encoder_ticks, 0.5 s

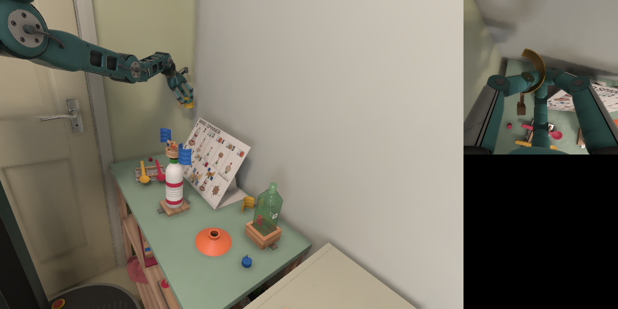R joints -56 69 33 0 -50 131, 548 565 316, 59 1 -81, 2 -100 0, 0, tips 0 -9 152, 6 3 151, -7 4 151. Torso joints 701. Base. Camera 306 -601 587, 37 82 -43, 93 -36 11
1412,2830,2421,2049,1482,3543,0,0,-9,152,6,3,151,-7,4,151,701,0,0,2048

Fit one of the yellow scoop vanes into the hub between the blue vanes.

1412,2831,2412,2049,1489,3543,13,0,13,138,-10,-12,137,11,-14,135,748,0,0,2048
